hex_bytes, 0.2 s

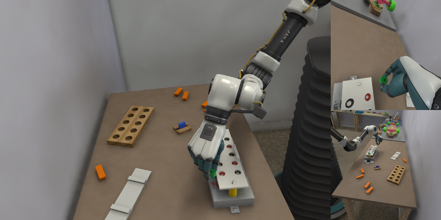R 69 542 506, 0 100 0, -59 0 -81, 9, tips 16 30 125, 15 62 126, 7 45 63, -11 43 56, -22 42 51. Base. Camera 667, -6 55 83, 99 10 0

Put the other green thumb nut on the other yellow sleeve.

804807804800800800FFF8008008008008008008008008008008008008008008008038017FD
